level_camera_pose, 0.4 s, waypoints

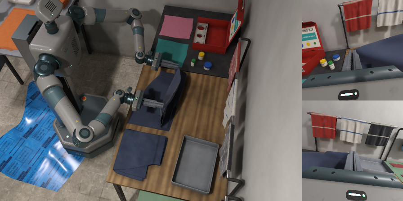R 30 1396 868, 97 5 -22, -22 0 -98, 2. L 142 1479 1235, 97 12 -22, -22 0 -98, 6. Base. Camera 2436, -2 84 54, 100 2 0
R508849467597505478478500402002 L536870559597512478478500402006 B500500500

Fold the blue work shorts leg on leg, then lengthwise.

R498857469597507478478500402000 L529874560596518478478500403007
